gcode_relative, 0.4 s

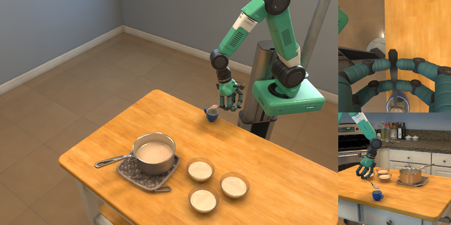R 146 -277 134, 22 32 -92, 67 -73 -10, 7, tips 18 -12 130, 18 10 130, -18 9 129, -18 -10 130. Camera 1124 -741 985, -75 13 -64, 16 99 0

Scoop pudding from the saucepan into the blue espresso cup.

G91 G1 X-17.8 Y-16.0 Z19.2 A13.7 B-15.1 C-2.0 S0.0
